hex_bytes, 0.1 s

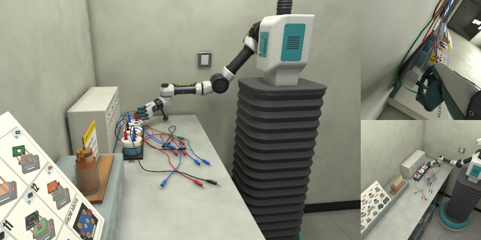R -254 444 1327, -97 21 -13, 14 6 -99, 1, tips 16 36 105, 18 58 108, 6 45 62, -11 43 56, -23 41 51. Base. Camera 512, 0 33 95, 100 0 0

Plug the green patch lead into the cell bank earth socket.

7ED8027E1800800800ECF8047EA8067FF81A8018007FA8258017F980E800800800800800800
